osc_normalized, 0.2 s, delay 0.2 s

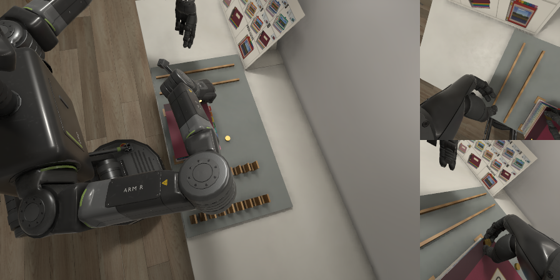R 487 4 881, -2 1 -100, 98 22 -2, 11, tips 15 33 124, 24 58 125, 6 59 125, -10 42 56, -22 42 51. L 519 200 947, -44 -59 -67, -42 -53 74, 15, tips 15 -32 125, 24 -62 126, 6 -62 126, -10 -41 66, -21 -40 59. Base. Camera 292 -346 1592, 22 25 -94, 90 -42 9

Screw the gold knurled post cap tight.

[0.000, 0.000, 0.000, 0.001, -0.005, -0.663, 1.00, 0.000, 0.000, 0.000, 0.000, 0.000, 0.000, 0.000, 0.000, 0.000, 0.000, 0.000, 0.000, 0.000, 0.000, 0.000, -0.001, 0.003, 0.000, 0.000, 0.000, 0.000, 0.70, 0.000, 0.000, 0.000, 0.000, 0.000, 0.000, 0.000, 0.000, 0.000, 0.000, 0.000, 0.000, 0.000, 0.000, 0.000, 0.000, 0.000, 0.000]
